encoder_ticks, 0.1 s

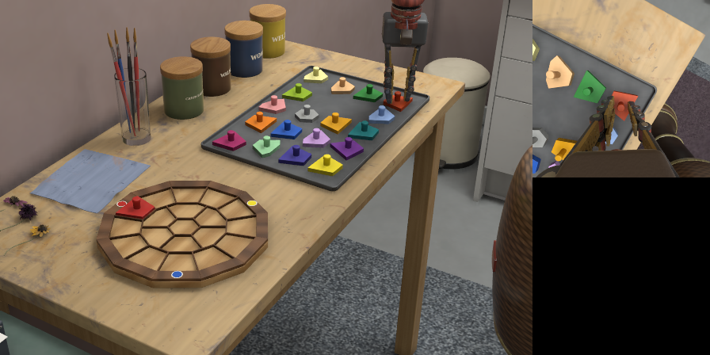R joints 52 29 30 83 0 37 30, 413 -483 887, 1 -1 -100, -99 -15 -1, 27. Torso joints 263. Base. Camera 339 1233 1721, 18 -83 -53, -98 -21 0
2636,2379,2391,2994,2048,2465,2386,27,263,0,0,2048

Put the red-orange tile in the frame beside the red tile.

2636,2381,2389,2992,2051,2469,2383,0,263,0,0,2048
